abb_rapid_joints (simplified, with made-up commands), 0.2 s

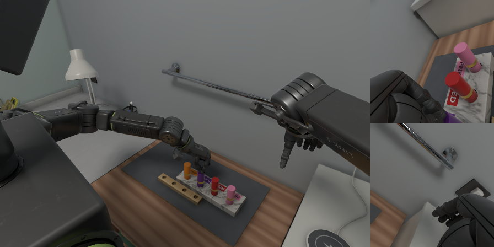R joints 120 48 -110 111 -104 69 -114, 539 -174 1134, 0 0 -100, 100 0 0, 81, tips 13 -10 103, 18 89 104, 3 90 105, -11 90 102, -24 88 86. L joints 59 43 -77 101 50 -52 28, 538 103 894, 1 -1 -100, -82 57 -1, 0, tips 13 -38 104, 20 -42 105, 5 -41 105, -8 -35 49, -18 -34 44. Torso joints 757. Base. Camera 79 -296 1478, 58 61 -54, 72 -70 -1
T_ROB_R: MoveAbsJ [119.9,48.4,-109.9,111.3,-104.2,68.6,-113.5], v10, fine, tool0;
T_ROB_R: g_MoveTo 80.6;
T_ROB_R: Set_thumb [12.5,-10.4,103.3];
T_ROB_R: Set_index [17.7,89.0,104.3];
T_ROB_R: Set_middle [3.3,89.6,105.3];
T_ROB_R: Set_ring [-10.5,89.9,102.2];
T_ROB_R: Set_little [-23.7,87.8,85.8];
T_ROB_L: MoveAbsJ [59.3,42.9,-76.7,101.4,50.1,-52.0,27.8], v10, fine, tool0;
T_ROB_L: g_MoveTo 0.0;
T_ROB_L: Set_thumb [12.8,-37.6,103.9];
T_ROB_L: Set_index [20.1,-42.0,105.5];
T_ROB_L: Set_middle [5.5,-40.7,104.6];
T_ROB_L: Set_ring [-8.2,-35.4,48.5];
T_ROB_L: Set_little [-18.1,-34.3,44.3];
Set_torso [757.1];
Set_base [0.0,0.0,0.0];

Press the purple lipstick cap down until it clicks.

T_ROB_R: MoveAbsJ [119.8,48.1,-109.8,110.7,-104.0,68.6,-113.9], v20, fine, tool0;
T_ROB_L: MoveAbsJ [58.5,42.4,-77.3,99.9,49.6,-51.1,27.4], v40, fine, tool0;
T_ROB_L: Set_thumb [13.8,-48.6,99.9];
T_ROB_L: Set_index [17.8,-35.7,102.4];
T_ROB_L: Set_middle [4.7,-35.1,101.6];
T_ROB_L: Set_ring [-8.2,-35.4,48.0];
T_ROB_L: Set_little [-18.4,-35.0,43.1];
Set_torso [755.9];
